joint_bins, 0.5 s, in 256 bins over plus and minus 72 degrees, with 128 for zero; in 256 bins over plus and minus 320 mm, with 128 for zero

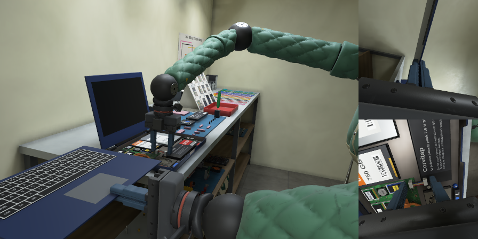R joints 103 3 -116 85 -74 66 -14, 756 207 29, 0 -1 -100, -100 0 0, 50. L joints 61 97 -93 122 -57 -40 49, 654 613 89, 100 0 0, 0 0 100, 3. Torso joints 602. Base. Camera 392 999 343, 35 -91 -23, -93 -37 6

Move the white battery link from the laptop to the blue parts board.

128 128 128 128 128 128 128 1 128 128 128 128 128 128 128 0 128 128 128 128
